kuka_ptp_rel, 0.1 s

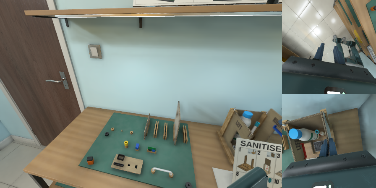R joints 113 114 -101 70 -98 72 -9, 226 -790 237, 34 -24 -91, -57 -82 0, 5. L joints 142 82 -115 125 111 -108 44, 308 350 376, 0 0 -100, 0 -100 0, 31. Torso joints 448. Base. Head -24 30. Camera 112 -37 621, 79 -35 -50, -41 -91 0

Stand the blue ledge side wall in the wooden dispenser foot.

R: PTP_REL {A1 0.01, A2 0.09, A3 -1.53, A4 -0.13, A5 0.51, A6 -1.47, A7 -0.05}
R: GRIP(4.9)
L: PTP_REL {A1 0.01, A2 0.05, A3 0.00, A4 0.00, A5 -0.01, A6 -0.02, A7 -0.03}
